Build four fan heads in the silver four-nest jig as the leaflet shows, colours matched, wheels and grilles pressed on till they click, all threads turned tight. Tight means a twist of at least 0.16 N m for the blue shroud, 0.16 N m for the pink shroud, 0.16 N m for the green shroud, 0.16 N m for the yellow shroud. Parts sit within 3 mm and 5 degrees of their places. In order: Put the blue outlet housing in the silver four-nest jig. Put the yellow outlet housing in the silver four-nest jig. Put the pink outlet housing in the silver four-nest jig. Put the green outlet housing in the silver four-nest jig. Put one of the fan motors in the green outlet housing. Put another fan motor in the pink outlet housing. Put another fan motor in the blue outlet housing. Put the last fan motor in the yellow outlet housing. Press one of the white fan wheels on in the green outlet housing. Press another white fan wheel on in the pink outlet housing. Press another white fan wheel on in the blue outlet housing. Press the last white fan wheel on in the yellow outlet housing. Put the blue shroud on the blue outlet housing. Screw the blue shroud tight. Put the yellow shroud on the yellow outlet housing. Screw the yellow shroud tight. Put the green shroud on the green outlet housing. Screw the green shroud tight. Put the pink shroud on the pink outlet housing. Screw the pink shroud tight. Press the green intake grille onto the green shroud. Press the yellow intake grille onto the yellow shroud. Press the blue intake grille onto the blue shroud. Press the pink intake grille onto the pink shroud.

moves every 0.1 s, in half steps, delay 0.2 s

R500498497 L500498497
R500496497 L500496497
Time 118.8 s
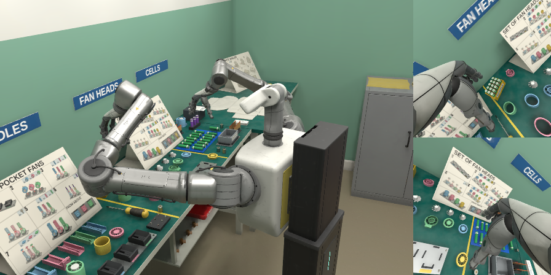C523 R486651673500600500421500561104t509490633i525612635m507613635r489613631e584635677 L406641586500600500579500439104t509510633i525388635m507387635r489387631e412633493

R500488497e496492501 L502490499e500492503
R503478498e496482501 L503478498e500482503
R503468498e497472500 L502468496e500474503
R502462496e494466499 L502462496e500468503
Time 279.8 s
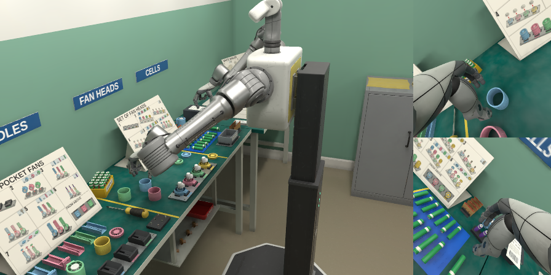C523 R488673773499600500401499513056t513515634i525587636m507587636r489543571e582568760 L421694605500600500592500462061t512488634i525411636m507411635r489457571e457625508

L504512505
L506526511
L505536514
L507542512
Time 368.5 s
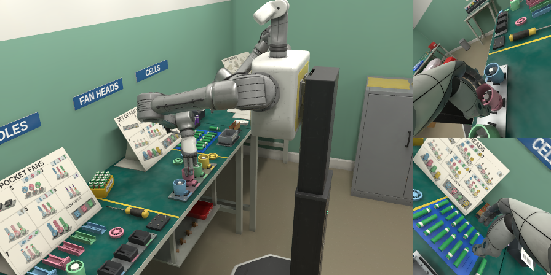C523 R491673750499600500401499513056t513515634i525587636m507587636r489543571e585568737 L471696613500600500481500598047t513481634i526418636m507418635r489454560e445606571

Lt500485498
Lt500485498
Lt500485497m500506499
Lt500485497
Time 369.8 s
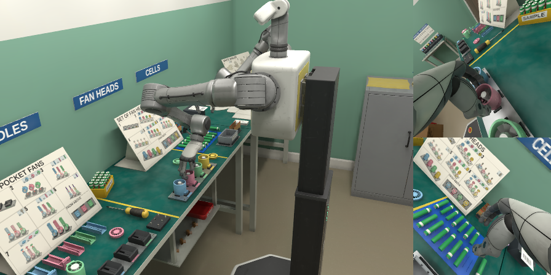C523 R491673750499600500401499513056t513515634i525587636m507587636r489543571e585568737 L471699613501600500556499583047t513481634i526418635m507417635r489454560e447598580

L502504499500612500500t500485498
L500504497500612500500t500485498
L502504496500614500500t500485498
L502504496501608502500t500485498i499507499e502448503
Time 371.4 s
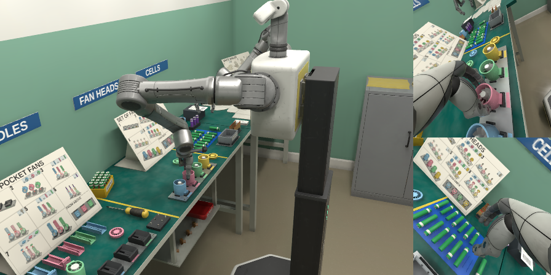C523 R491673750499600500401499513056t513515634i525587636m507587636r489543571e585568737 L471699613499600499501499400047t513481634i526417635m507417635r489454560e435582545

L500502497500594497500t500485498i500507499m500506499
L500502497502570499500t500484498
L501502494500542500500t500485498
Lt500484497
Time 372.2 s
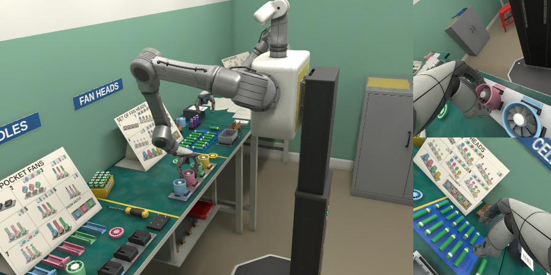C523 R491673750499600500401499513056t513515634i525587636m507587636r489543571e585568737 L471699613500600501418501442047t513481634i526418635m507417635r489454560e445568575

L502500496497498500500t500500501i501500500m500499500
L502500496497476500500t500501500i500499500
L503502498500450500500i500499500m500499500
L502500499500422500500t500500499i500499500m500499500
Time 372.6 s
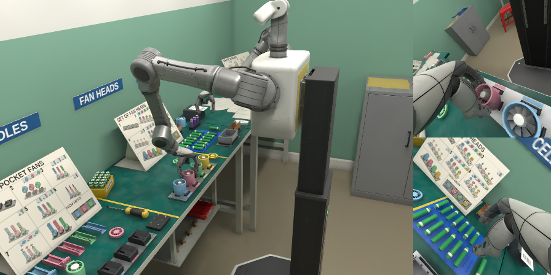C523 R491673750499600500401499513056t513515634i525587636m507587636r489543571e585568737 L471699613500600500419500442049t513483634i526417635m507417635r489454560e445568576

L503498498500400500500t500502500i500497500m500497500
L505496496502390499500t499504500i500496500m500496500
L504496492500388500500e491680288
L497496490500388503500e524680350
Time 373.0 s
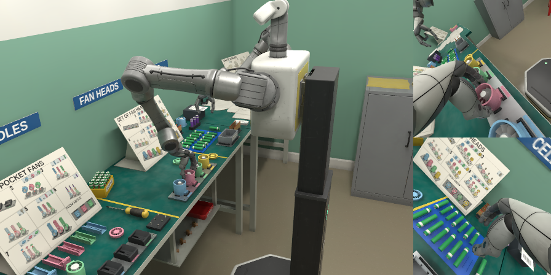C523 R491673750499600500401499513056t513515634i525587636m507587636r489543571e585568737 L471700614501600499461499408053t513484634i526415635m507415635r489454560e437575555

L495496496502386503500t500499500r500501504e540660424
L497496502502386503500t500499500r500503506
L500498503501386504500i499499500r500503507
L502500499501388504500r500501506
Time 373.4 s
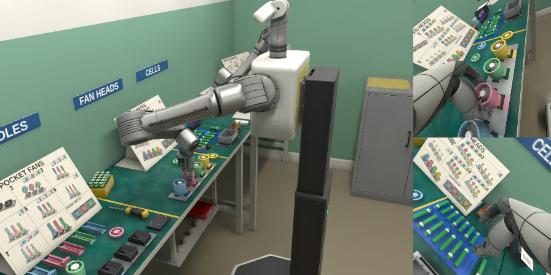C523 R491673750499600500401499513056t513515634i525587636m507587636r489543571e585568737 L471699613503600498543497410059t512487634i526412635m507412635r489454561e439611523

L503500498500388503500r500500505e529566594
L503498498498386501500e508510628
L503498500497388502500e501478636
L501498502495388504500e504470623
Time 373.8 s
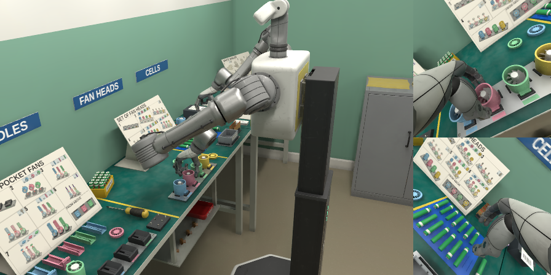C523 R491673750499600500401499513056t513515634i525587636m507587636r489543571e584568737 L471700613503600501596497473058t513487634i525412635m507412635r489457570e447632533

L500496500495388504500e507466604
L502496499496388501500e505460585
L502496499497388500500e500452566
L499496498497388500500e496450551
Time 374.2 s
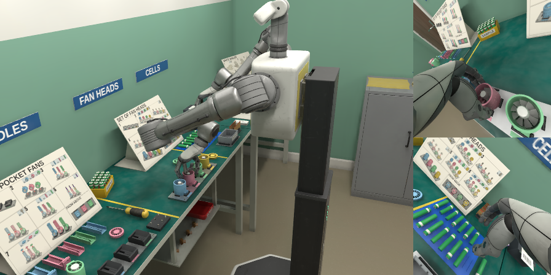C523 R491673751499600500401499513056t513515634i525587636m507587636r489543571e584568737 L471700613501600502577498563059t513487634i525412635m507412635r489457571e448624562

L499496498499390498500e491444537
L498496501500406500500e490460513
L498496501500428500500
L500498497500458497500
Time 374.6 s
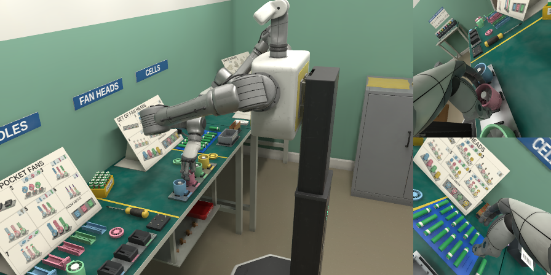C523 R491673750499600500401499513056t513515634i525587636m507587636r489543571e584568737 L472700613500600501515499599059t513487634i525412635m507412635r489457571e447616569

L500498497
hold
hold
Lt500498500i500501500m500501500
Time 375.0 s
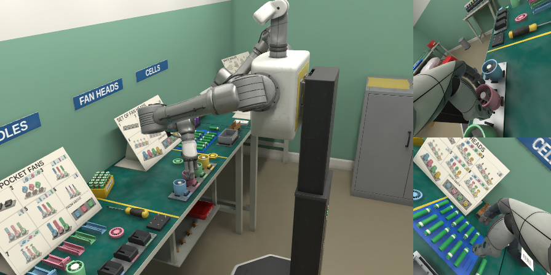C523 R491673750499600500401499513056t513515634i525587636m507587636r489543571e585568737 L471699613500600500480499598059t513487634i525412635m507412635r489457571e446616567

Lt501495500i500505500m500505500
hold
Lt501496500i500505500m500505500
Lt500501500i500505500m500505500
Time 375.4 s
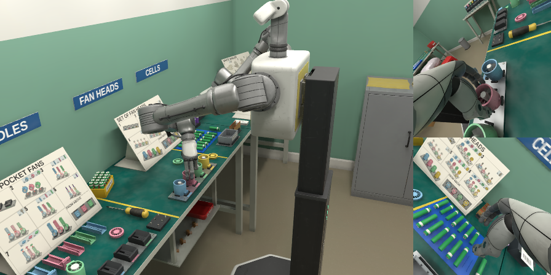C523 R491673751499600500401499513056t513515634i525587636m507587636r489543571e585568737 L471699613500600501481499598055t513485634i525413635m507414635r489457571e446616567

Lt500500501i500501500m500501500
Lt500494500i500501500m500502499
Lt501487499i500503500m500503499r500500497
L500498497500502500500t501484497i499506499m500506498
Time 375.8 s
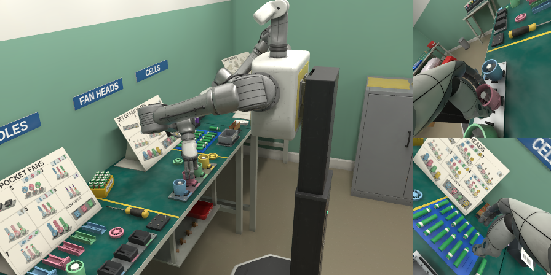C523 R491673750499600500401499513056t513515634i525587636m507587636r489543571e585568737 L471699613500600501481499598050t513484634i526418635m507418636r489457571e446616567

L500498497500524500500t501486498r500500497
L500500497501550502500t501485498i499509499m500509498r500500497
L502500499501578502500t501485498r500500497
L500500497500600500500t501485498r500500497
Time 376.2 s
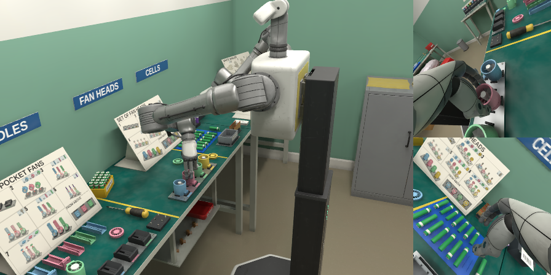C523 R491673750499600500401499513056t513515634i525587636m507587636r489543571e585568737 L471699613500600501494499600047t513481634i525417635m507418635r489457568e446614569

L499502498500610500500t501485498r500499497
L499502498501610502500t501485498r500499497
L499502498501610502500t501484498r500499497
L500502500500610500500t501484498r500499498
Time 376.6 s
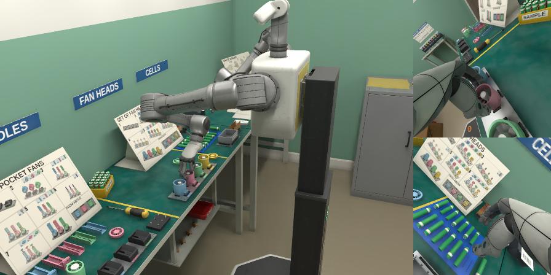C523 R491673750499600500401499513056t513515634i525587636m507587636r489543571e584568737 L471700613501600501556498583047t513481634i525418636m507418635r489456564e446606575

L500502500500610500500t501484497m500507499
L500502500501610502500t501484497r500498499
L502502499501610502500t501484497
L503502500502608499500t501484498i500507499
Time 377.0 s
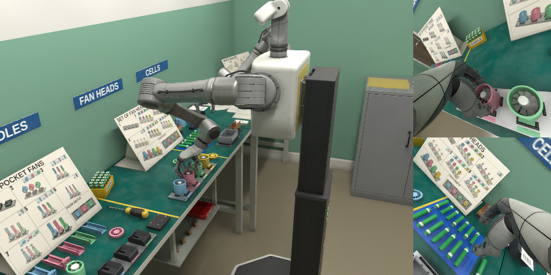C523 R491673750499600500401499513056t513515634i525587636m507587636r489543571e584568737 L471700613501600501599499513047t513482634i525418636m507419635r489455561e446593578

L502500499502590499500t501484498e495446491
L503500498502570499500t501484498e493464485
L504502499502560499500t501484498e478492449
L504502499500560497500t501484498e449536368
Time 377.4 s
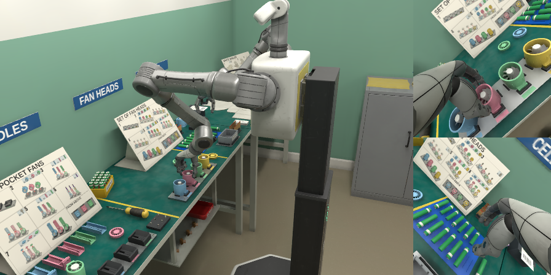C523 R491673750499600500401499513056t513515634i525587636m507587636r489543571e584568737 L471700613501600500575499434047t513482634i526418636m507419635r489453560e444578576

L502502496500570497500t501484498e451556325
L498504494503582498500t501484498e470530366
L501504494503594498500t501484498e490492437
L504502499502604499500t501484498e501460504
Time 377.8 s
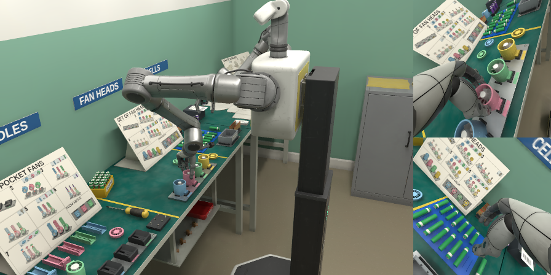C523 R491673750499600500401499513056t513515634i525587636m507587636r489543571e584568737 L471700613501600498541498409047t513482634i526419636m507419635r489453560e437583554

L504502499500608497500t501485497
L503502498501608494500t501485497e536434632
L500502497499596496500t501484497e551452648
L500502500500576497500t501484498
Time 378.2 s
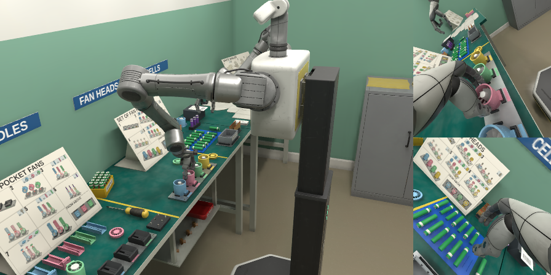C523 R491673750499600500401499513056t513515634i525587636m507587636r489543571e585568737 L471700613499600499455499411047t513482634i526418635m507418635r489453560e439571562

L500500497499548498500t501484498
L502500496499520498500t501484498
Lt501484498i499507499
Lt501484498
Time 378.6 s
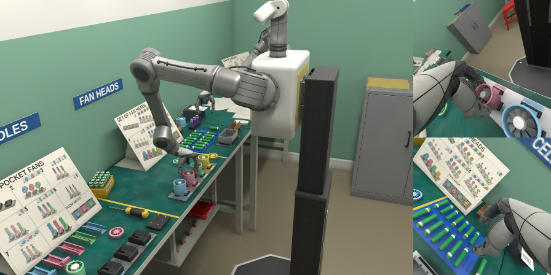C523 R491673751499600500401499513056t513515634i525587636m507587636r489543571e585568737 L471700613500600500419500441047t513482634i526418636m507419635r489453560e445568576

Lt501485498
Lt500493499i500503499m500503499
L503500500t500500499i501500500m500500501
L502500499500482500500t500501500i500499500m500499500
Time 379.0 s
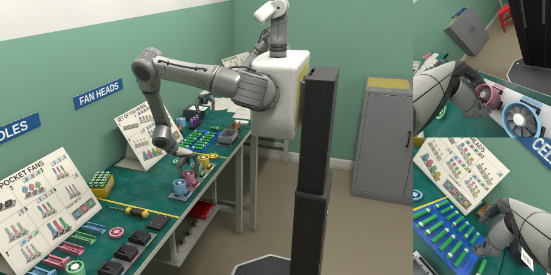C523 R491673750499600500401499513056t513515634i525587636m507587636r489543571e585568737 L471700613500600500418500443047t513482634i526418635m507419635r489453560e446568577

L502500499500456500500m500499500
L502498499500428500500t500500501i500499500m500499499
L502498499500404500500t500501500i500498500m500498500
L503498500502392499500t499504500i500495500m500495500r500501501
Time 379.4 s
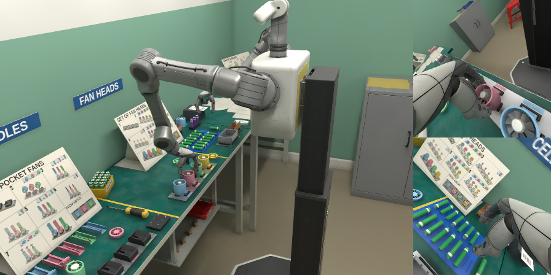C523 R491673750499600500401499513056t513515634i525587636m507587636r489543571e585568737 L471700613500600499432499426051t513485634i526417635m507417636r489453560e441570567

L501496494502388499500r500502505e480672278
L495496491500386500500r500503507
L494496495500386503500t500499500r500502507e537666404
L496496498501386504500r500501505e541640471
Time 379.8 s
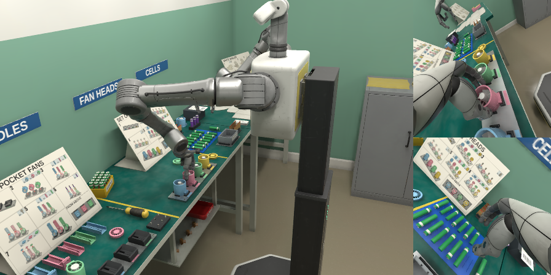C523 R491673750499600500401499513056t513515634i525587636m507587636r489543571e585568737 L472700613502600498506498400059t512488634i526413635m507412635r489455564e437601527

L498498501501386504500r500500504
L500500500501386504500
L502500499500386503500e528568592
L503500498500386503500e508512628
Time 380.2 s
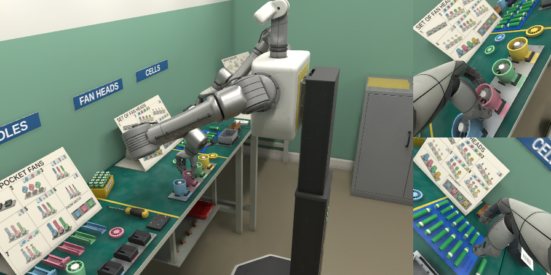C523 R491673750499600500401499513056t513515634i525587636m507587636r489543571e584568737 L471699613503600499572497431059t512487634i526412635m507412635r489457570e443622524

L502498499497386502500e501480638
L500498500497386502500e504470626
L500498500497388502500e507464608
L502496499496388501500e507460591
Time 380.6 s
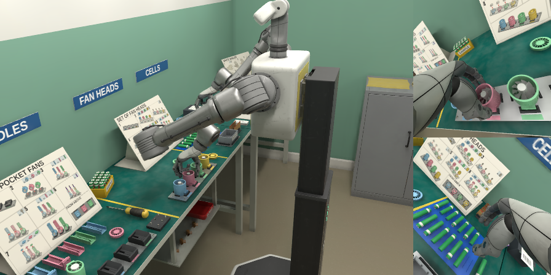C523 R491673750499600500401499513056t513515634i525587636m507587636r489543571e584568737 L471700613503600502598497519059t512487634i526412635m507412635r489456571e447627552

L500496497497386500500e503454573
L500498497497386500500e500452556
L499496498497388500500e495446539
L500496500499400498500e493462518
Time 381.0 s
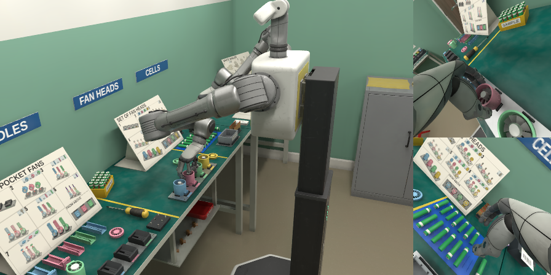C523 R491673750499600500401499513056t513515634i525587636m507587636r489543571e584568737 L471700613500600502550498586059t512487634i526412635m507412635r489456571e447618568

L500496500500420497500
L499496498500448497500
hold
L502500499500494500500
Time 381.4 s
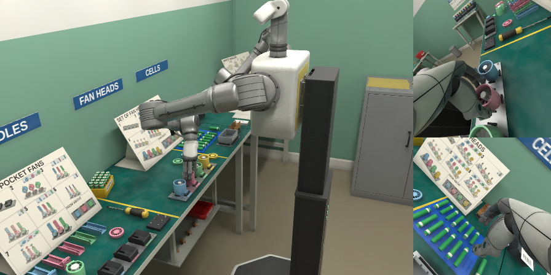C523 R491673751499600500401499513056t513515634i525587636m507587636r489543571e585568737 L471699613499600501490499600059t512487634i526412635m507412635r489456571e446614568

hold
L502498499
Lt501497500i500504500m500504500
Lt501495500i500505500m500505500
